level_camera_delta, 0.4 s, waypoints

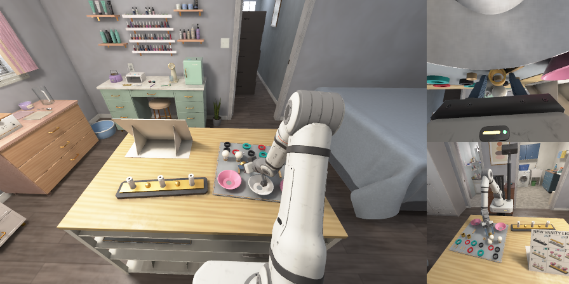R 175 660 608, -33 68 66, -90 0 -44, 50. Base. Camera 1514, 0 63 78, 100 0 0

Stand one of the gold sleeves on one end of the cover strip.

R500500500500500500480 B500500500
